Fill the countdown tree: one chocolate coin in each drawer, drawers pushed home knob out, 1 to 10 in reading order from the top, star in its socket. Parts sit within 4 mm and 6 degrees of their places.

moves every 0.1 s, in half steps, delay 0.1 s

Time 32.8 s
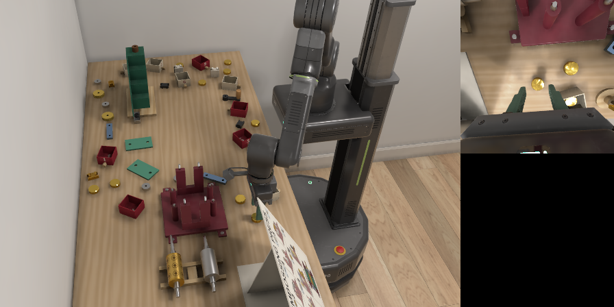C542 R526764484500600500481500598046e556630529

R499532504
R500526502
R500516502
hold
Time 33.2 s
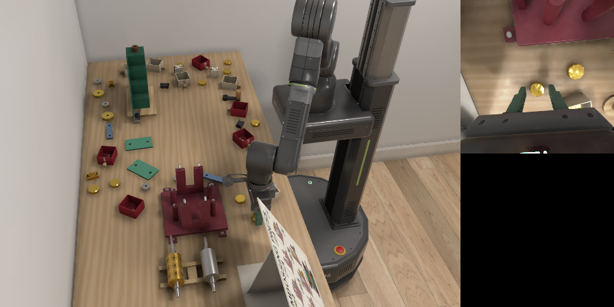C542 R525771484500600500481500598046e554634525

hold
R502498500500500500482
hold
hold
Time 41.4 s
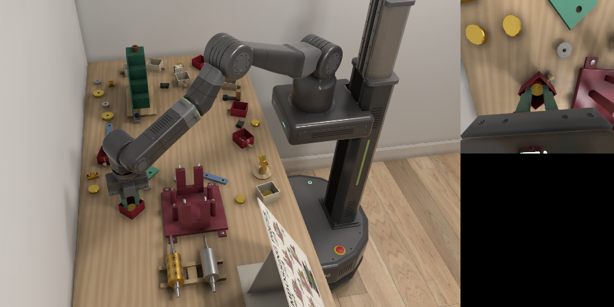C542 R434768491500600500595499532022e504666534

R499454504500498500500
R488452510504490501500
R471458520509482504524
R443478537516468510500
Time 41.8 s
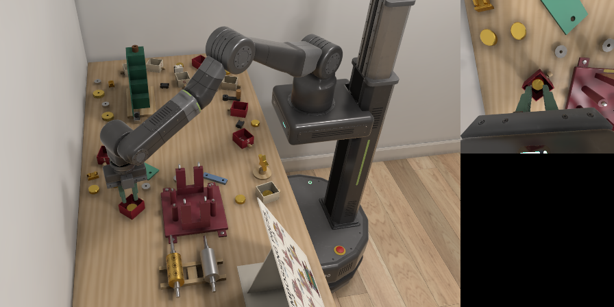C542 R433760492500600501594499535022e505662535

R419494550522454513500
R405508559525444516500
R405514559524442520500
R419518552520452521500
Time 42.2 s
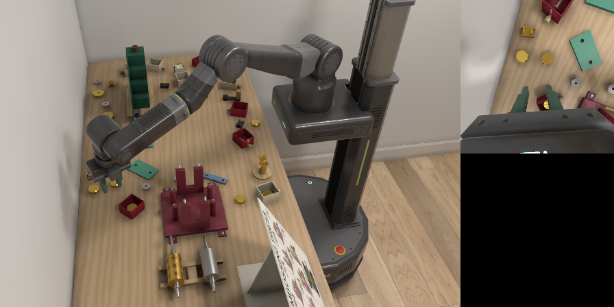C542 R417758501489598514578500563045e499671536

R438520540513462517500
R464518523508478512500
R485514511503490507500
hold
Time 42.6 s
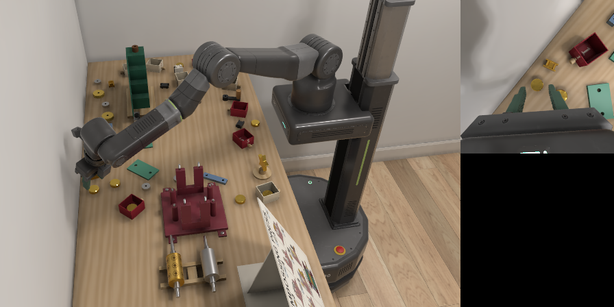C542 R403763510473594519558500582046e495676539

hold
R502498502
hold
hold
R502502502
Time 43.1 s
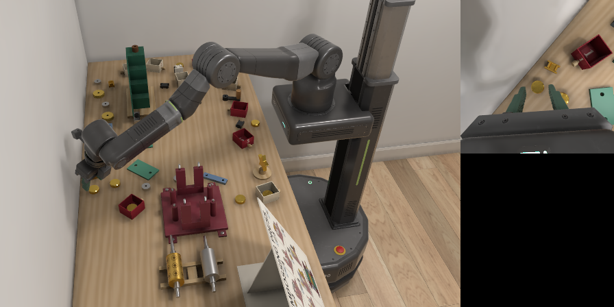C542 R402764510472594519556500583046e495676539

R502508502
R501518504
R501524504
R501526504
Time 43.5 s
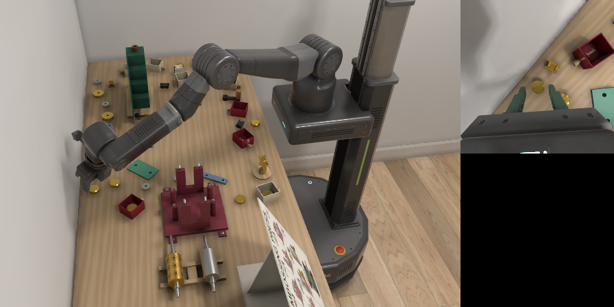C542 R402766510472594519556500583046e495677539

R502522502
R502514502
R502506502
R502502502
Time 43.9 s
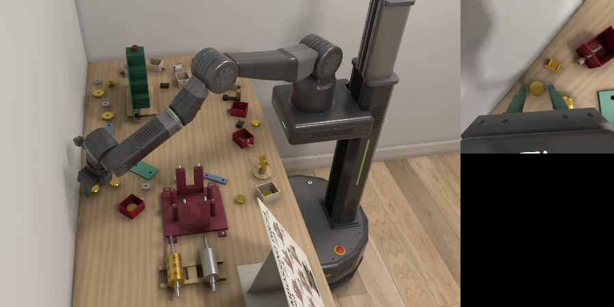C542 R402771510472594519556500583046e494680538

hold
R502498502500500500481
hold
hold
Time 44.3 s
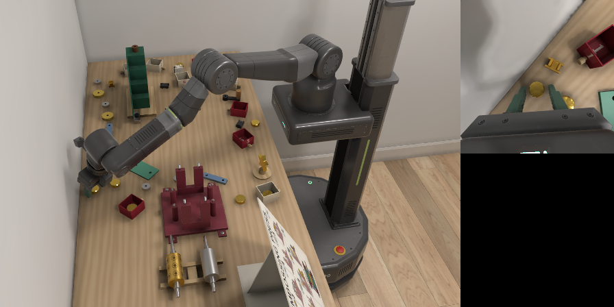C542 R402772510472594519556500583046e494681538

hold
hold
hold
R502490502
R503480507
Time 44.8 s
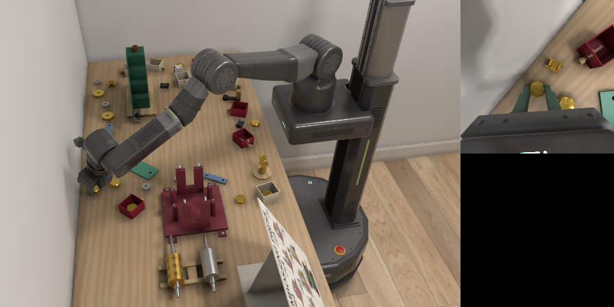C542 R402772510472594519556500583030e494681538

R503462523497502495500
R505448544492504490500
R506442573487508483500
R510446594484510478500
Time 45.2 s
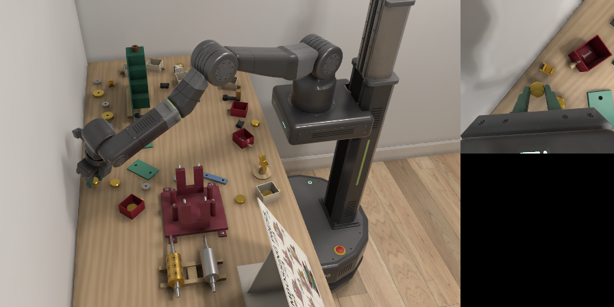C542 R402765515475595517558500582030e494673542

R511460607481512475500
R513478609481512475500
R510498594484510480500
R507512571489506485500
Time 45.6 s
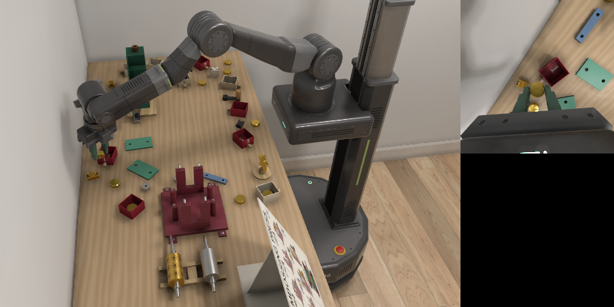C542 R404756536493600506564500577030e490661557

R505516542493504492500
R504514519
hold
hold
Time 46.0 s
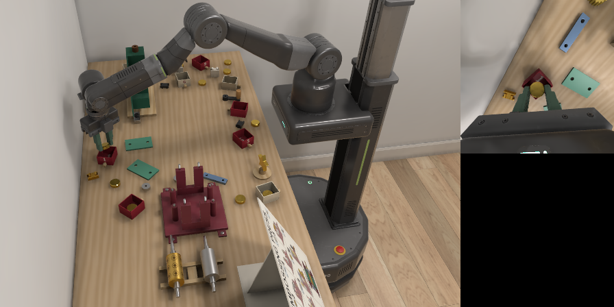C542 R405760547500600500567500575030e487660564

hold
R502500500
R502504500
R504512501
R502516500
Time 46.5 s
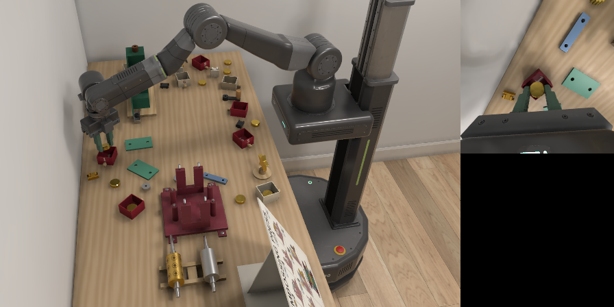C542 R405760547500600500567500575030e487660564

R502516500
R502516500
R504520501
R502524500
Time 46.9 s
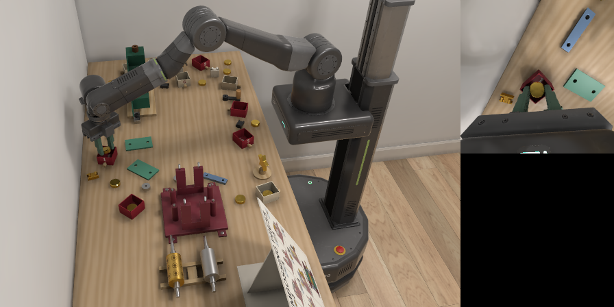C542 R405764547500600500567500575030e486662563

R502526500
R502526500498500498505
hold
hold
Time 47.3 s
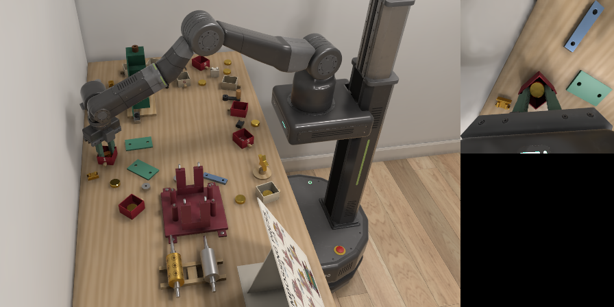C542 R405769546500600500567500575030e485665563

hold
hold
hold
R502498502500490500500
R502496502500478500500
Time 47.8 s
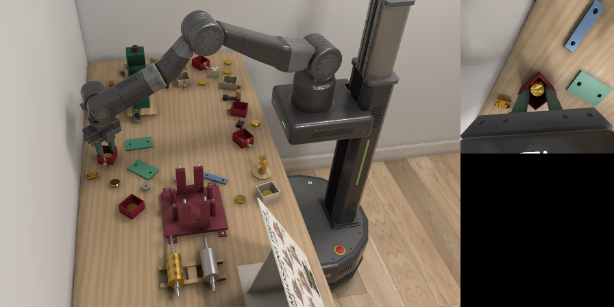C542 R406769546500600500567500575032e485665563

R502494500500458500500
R502494500500440500500
R502496500500430500500
R502496500500426500500
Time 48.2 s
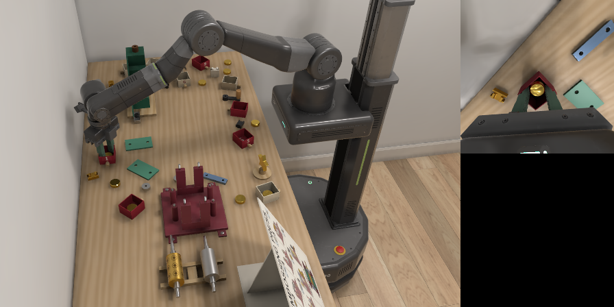C542 R406768546501600500542500591032e485665563

R502498500500426500500
R502498500500426500500
R502498502500426500500
R502498502500426500500
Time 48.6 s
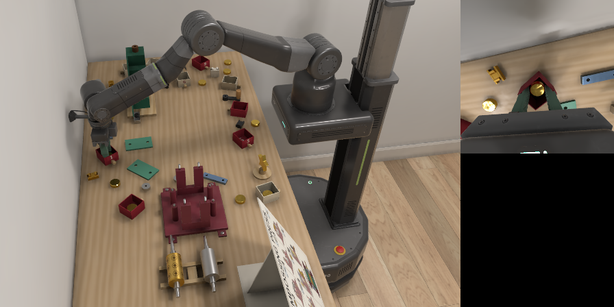C542 R406768546501600500487500599032e485665563

R502498502500426500500
R502498500500424500500
R502498500500424500500
R502498500500426500500
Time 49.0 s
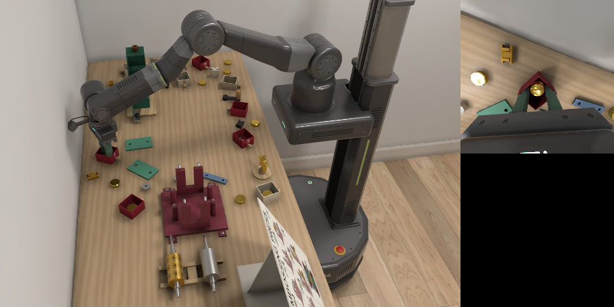C542 R406768547500600501436500577032e485665563

R502500500500428500500
R502502500500434500500
R502502502500450500500
R502500502500470500500
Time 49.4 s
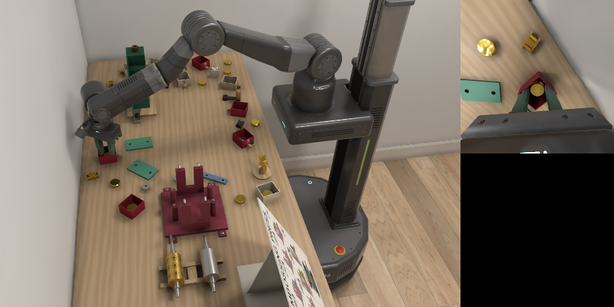C542 R406768546500600501406500533032e485665563

R502500502500486500500
hold
R502498500
hold
